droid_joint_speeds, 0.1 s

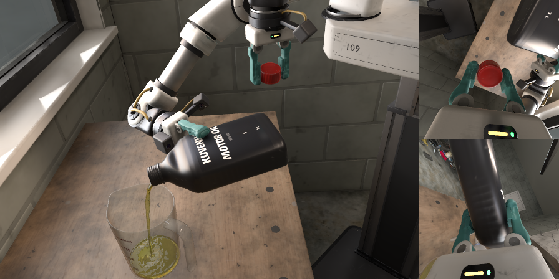R joints 21 88 3 47 -104 -104 141, 556 -163 214, 4 100 6, 11 -6 99, 56. L joints -13 43 46 88 146 -63 129, 394 -151 298, 0 0 -100, 89 -45 0, 38. Torso joints 857. Camera 872 238 579, -52 -64 -56, -73 68 -9

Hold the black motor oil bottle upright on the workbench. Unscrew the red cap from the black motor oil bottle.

[0.00, 0.00, 0.00, 0.00, 0.00, 0.00, 0.00, 0.35, 0.00, 0.00, 0.00, 0.00, 0.00, 0.00, 0.00, 0.61, 0.000]
